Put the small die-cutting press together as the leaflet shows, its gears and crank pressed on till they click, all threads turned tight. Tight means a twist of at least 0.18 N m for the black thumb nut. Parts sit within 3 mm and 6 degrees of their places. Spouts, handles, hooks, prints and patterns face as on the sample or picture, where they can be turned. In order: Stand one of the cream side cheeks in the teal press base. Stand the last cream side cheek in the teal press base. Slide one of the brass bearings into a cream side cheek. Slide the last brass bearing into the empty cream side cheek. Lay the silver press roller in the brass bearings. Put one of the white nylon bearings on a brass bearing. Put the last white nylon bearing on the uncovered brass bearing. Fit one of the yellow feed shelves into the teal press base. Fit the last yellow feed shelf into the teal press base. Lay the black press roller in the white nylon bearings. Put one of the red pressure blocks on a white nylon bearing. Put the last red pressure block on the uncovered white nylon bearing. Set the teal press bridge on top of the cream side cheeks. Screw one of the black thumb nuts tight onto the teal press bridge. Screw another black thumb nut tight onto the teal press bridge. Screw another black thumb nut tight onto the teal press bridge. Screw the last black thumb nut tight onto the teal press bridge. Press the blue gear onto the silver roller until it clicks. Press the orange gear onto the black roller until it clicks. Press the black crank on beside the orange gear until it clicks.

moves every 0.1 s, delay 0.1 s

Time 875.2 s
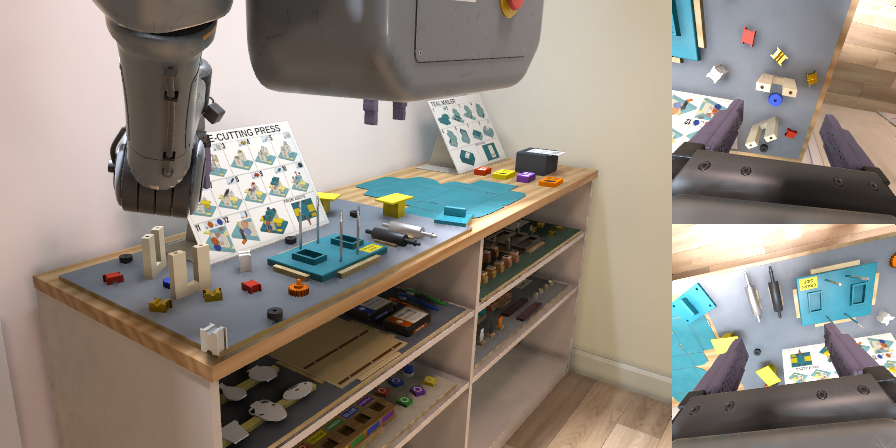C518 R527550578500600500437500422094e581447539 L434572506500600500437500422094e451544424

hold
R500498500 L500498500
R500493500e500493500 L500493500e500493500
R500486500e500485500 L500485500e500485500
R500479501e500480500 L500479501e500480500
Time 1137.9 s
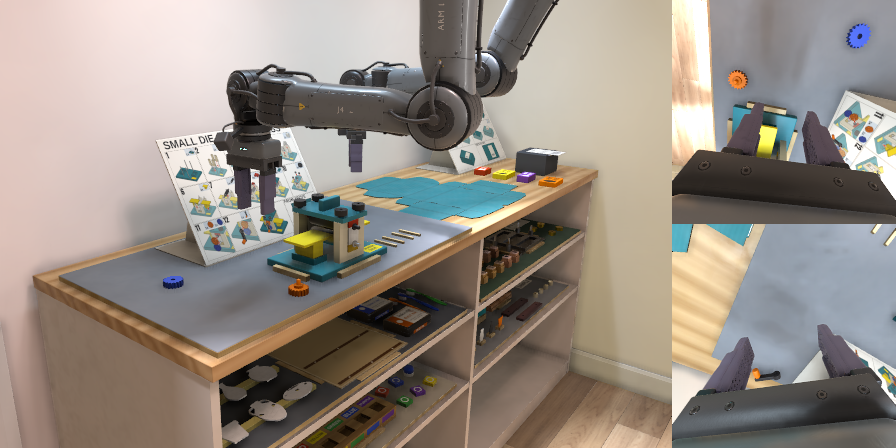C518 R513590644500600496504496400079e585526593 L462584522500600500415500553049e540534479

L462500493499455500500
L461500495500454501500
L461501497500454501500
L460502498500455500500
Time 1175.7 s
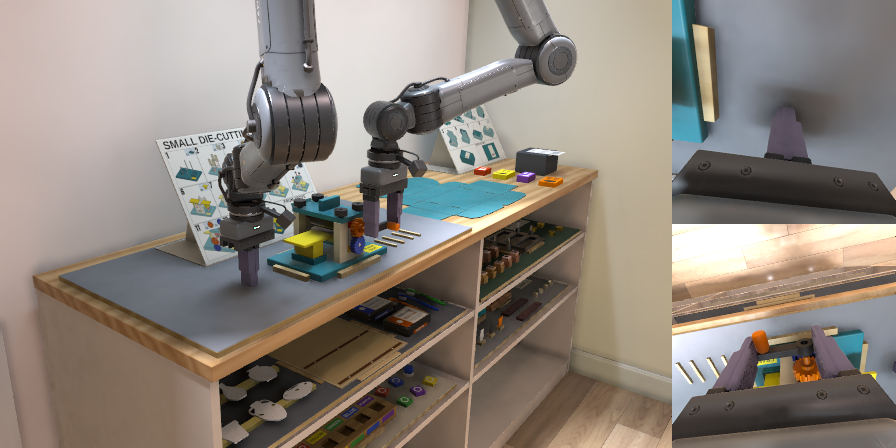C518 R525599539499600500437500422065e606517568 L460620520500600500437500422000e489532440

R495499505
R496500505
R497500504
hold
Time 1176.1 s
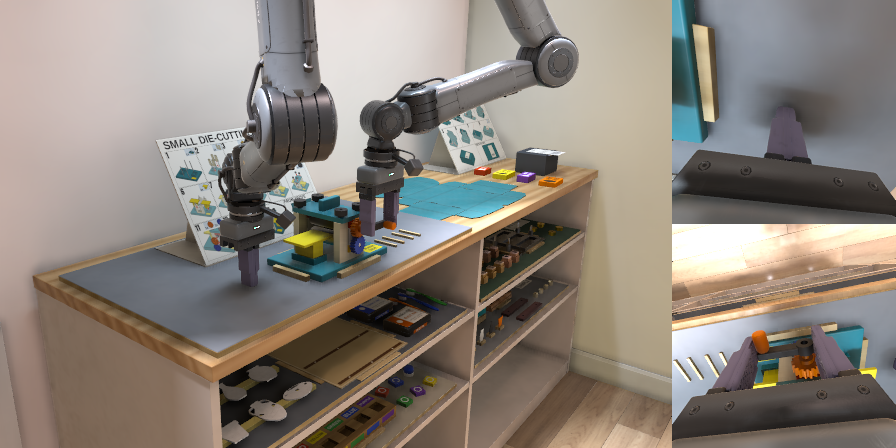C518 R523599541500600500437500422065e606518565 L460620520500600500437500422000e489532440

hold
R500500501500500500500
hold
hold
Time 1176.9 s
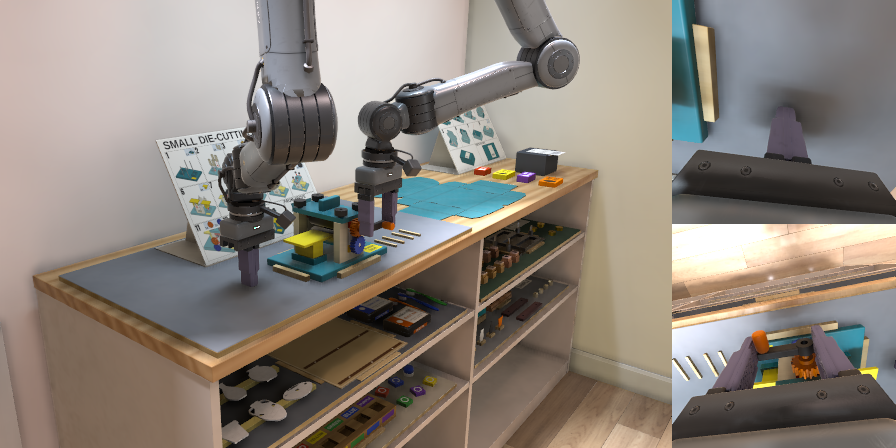C518 R522600541500600500437500422065e606518564 L460620520500600500437500422000e489532440

R500499499
R500498499
R501498500
R502498501
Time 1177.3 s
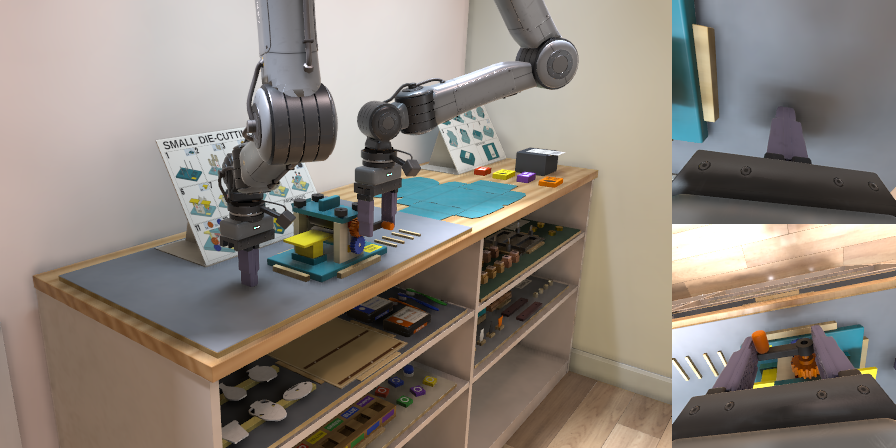C518 R522599541500600500437500422065e606519564 L460620520500600500437500422000e489532440

R502498502
R502499502
R501500501
R500500501
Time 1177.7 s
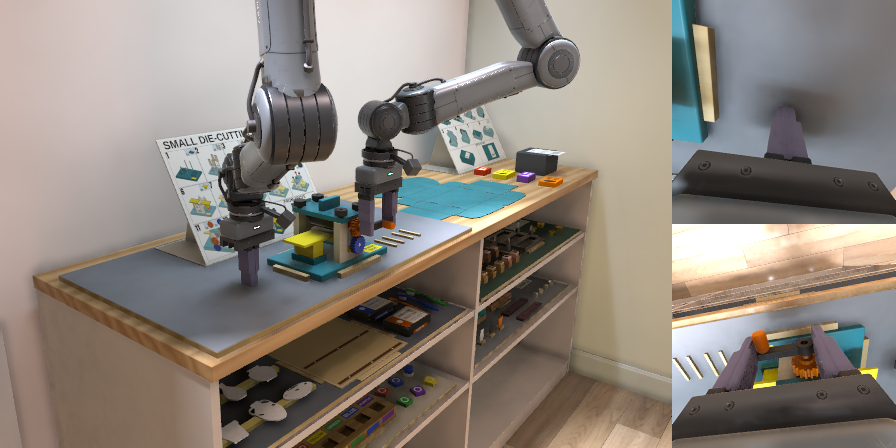C518 R522599541500600500437500422065e606518563 L460620520500600500437500422000e489532440

hold
R500499500
hold
R500499501
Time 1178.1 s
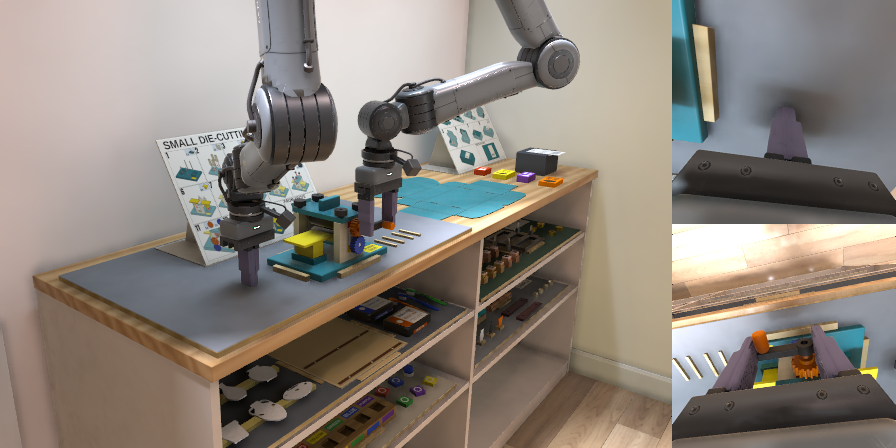C518 R522599541500600500437500422065e606518563 L460620520500600500437500422000e489532440

hold
hold
R498499503
R496499504
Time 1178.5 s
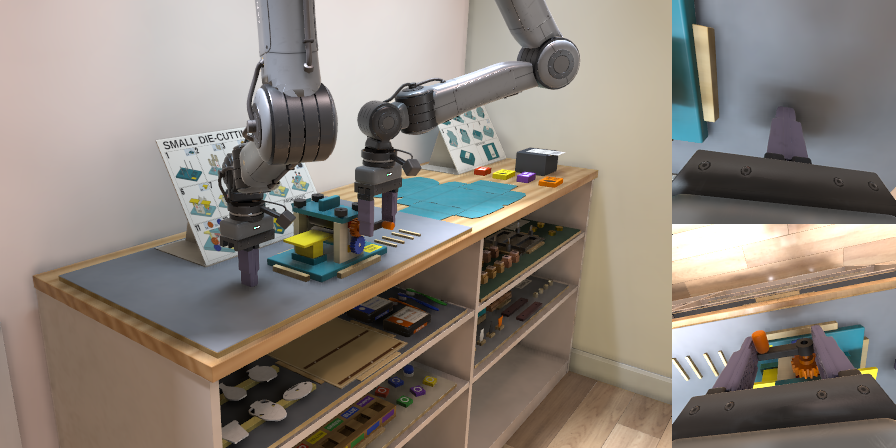C518 R522599541500600500438500422065e606518563 L460620520500600500437500422000e489532440

R494499506
R493499507
R494499506
R492498508
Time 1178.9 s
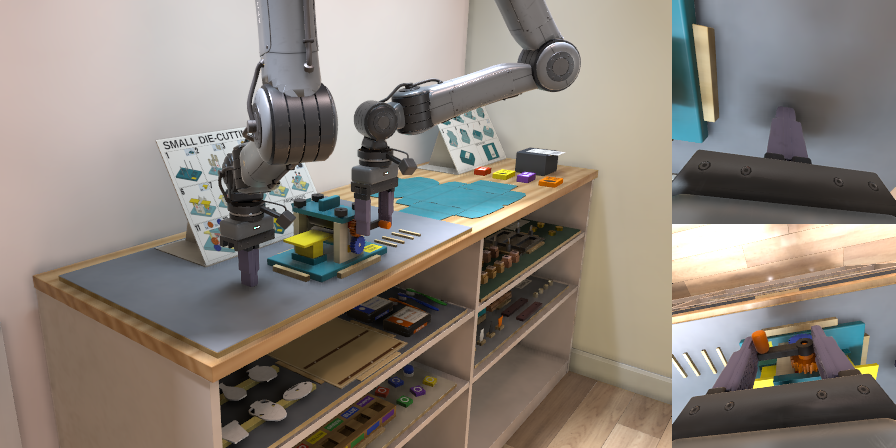C518 R521599542501600499438500422065e605519560 L460620520500600500438500422000e489532440

hold
L504512497
hold
hold
R496498504
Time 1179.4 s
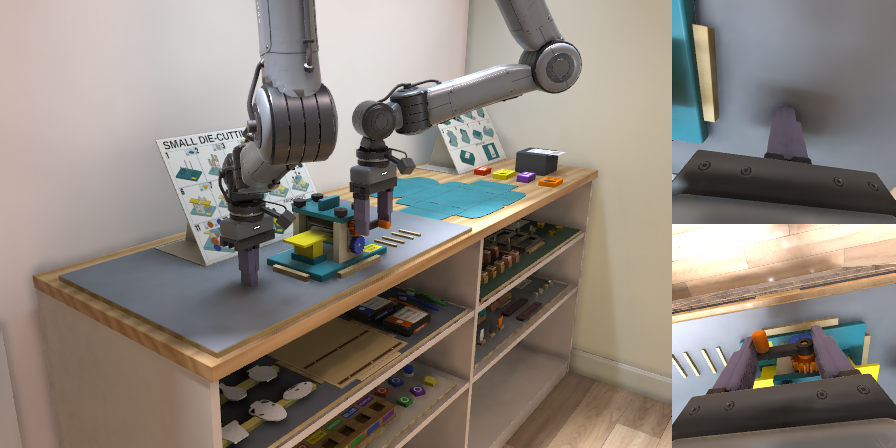C518 R520600543502600499438500422065e605520558 L460620520500600501438500422000e489532440

R499499502
R501499500
R503499498
R505499497
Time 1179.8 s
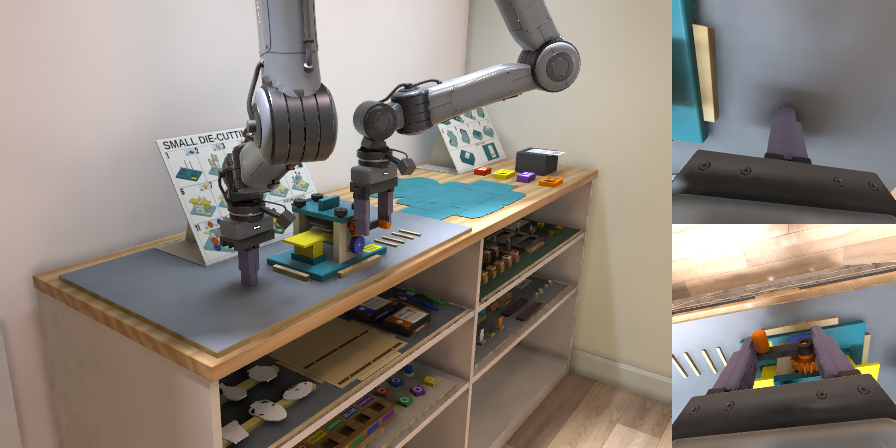C518 R520600543501600499437500422065e605519560 L460620520500600500437500422000e489532440

R506499496
hold
hold
R503499499
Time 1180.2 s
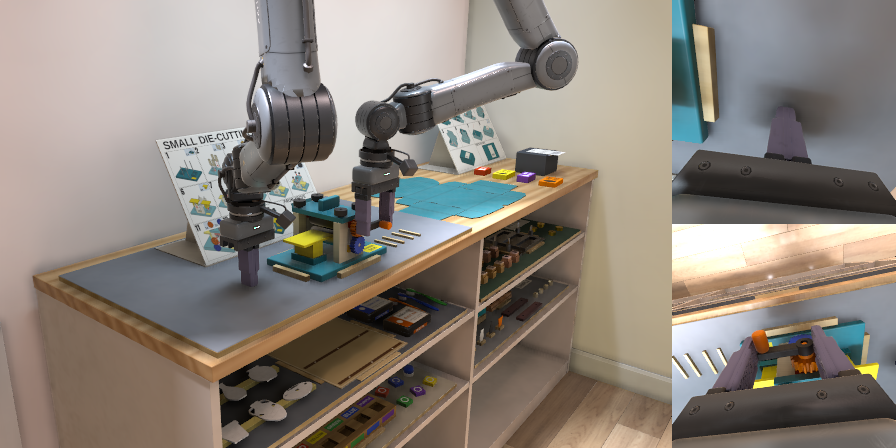C518 R521600542500600500437500423065e605519563 L460620520500600500437500422000e489532440

R502499500
R501499500
R500499501500500500511
hold
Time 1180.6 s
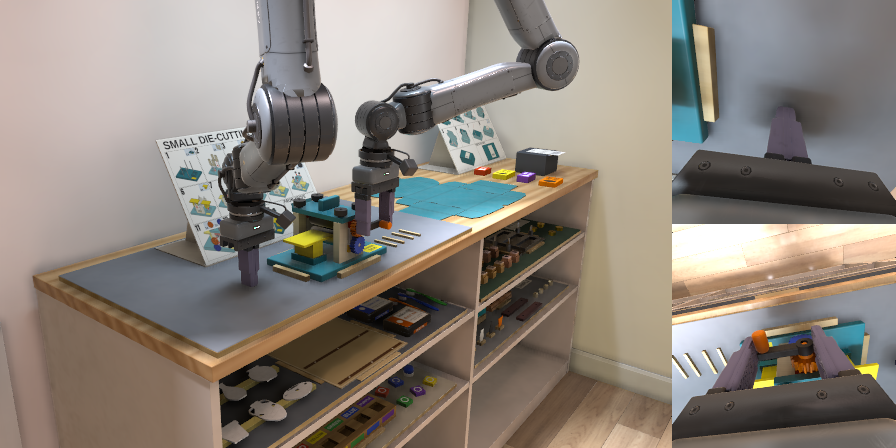C518 R521600542500600500437500422065e605519562 L460620520500600500437500422000e489532440

R500499501
hold
hold
hold
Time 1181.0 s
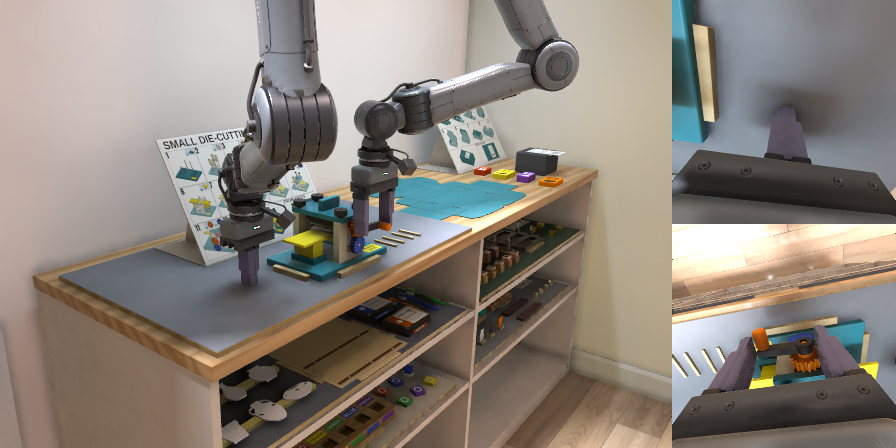C518 R520599542500600500437500422076e605519562 L460620520500600500437500422000e489532440

R501500500
R501496497502499503500
R504493496504499505500
R506492496505500505500
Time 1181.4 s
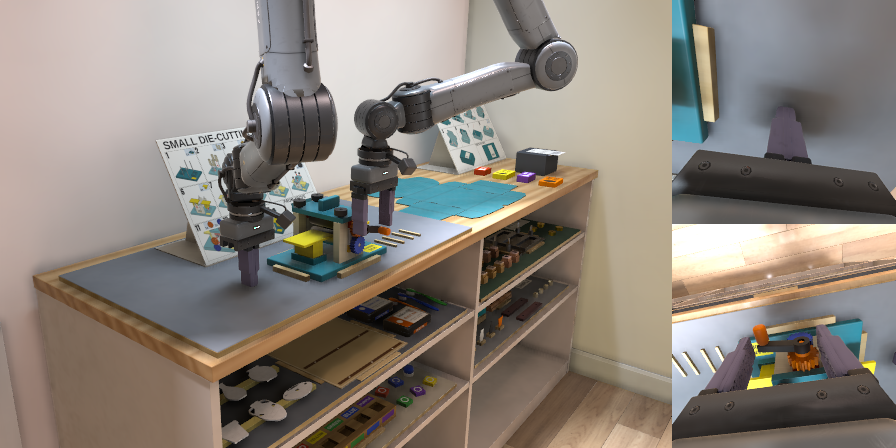C518 R520598541498600501437499422076e605519566 L460620520500600500437500422000e489532440

R506494495504500505500
R504494494503500505500
R506494493503500504500
R507497495502500502500
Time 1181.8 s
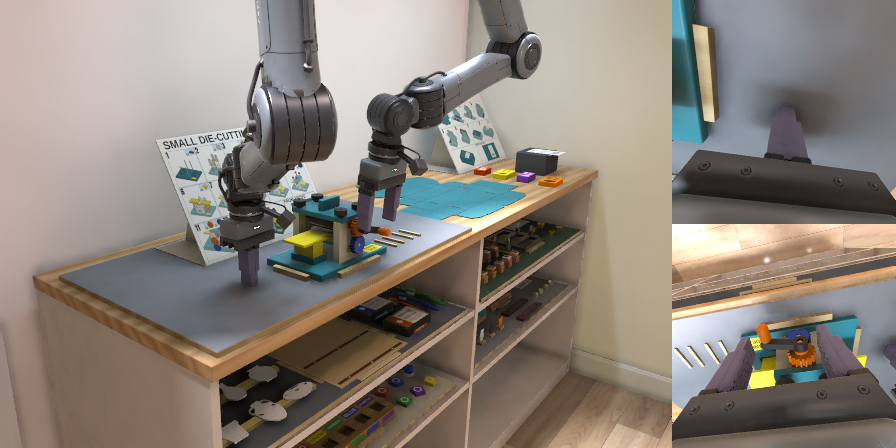C518 R521595540490599508437499422076e594515591 L460620520500600500437500422000e489532440

R502502495501500501500
R499508491 L504512497500500500500
R498515495e496506494
R501520496
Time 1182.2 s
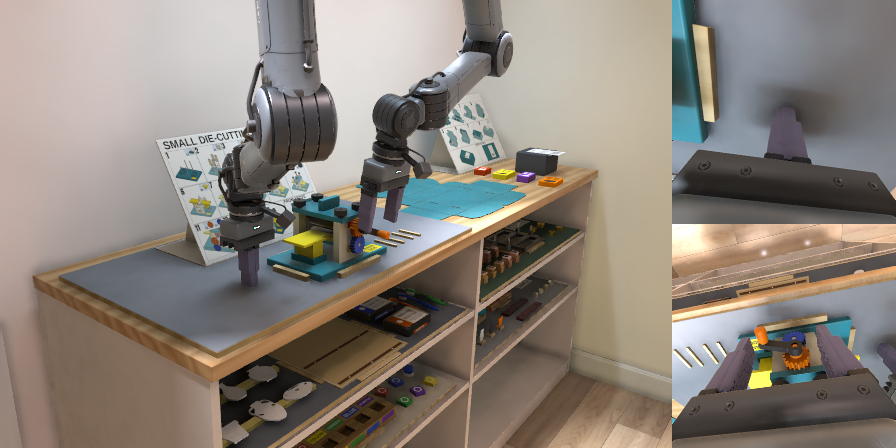C518 R521596538487599510437499422076e584515598 L460620520500600500437500422000e489532440

R499520495
R496519493
R493517490
R493514489
